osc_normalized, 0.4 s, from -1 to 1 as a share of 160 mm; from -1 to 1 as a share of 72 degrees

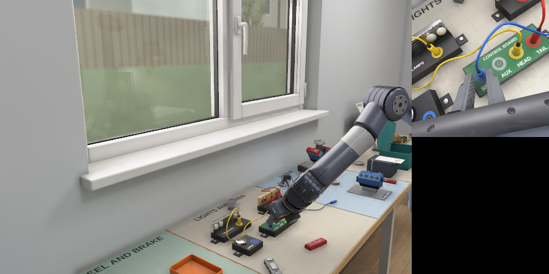R 483 477 810, 62 -24 -74, -34 -94 2, 19. Base. Camera -47 1392 1327, 65 -73 -22, -75 -66 -2

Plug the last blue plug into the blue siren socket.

[-0.283, -0.104, 0.381, -0.027, 0.066, 0.049, 0.35, 0.000, 0.000, 0.000]
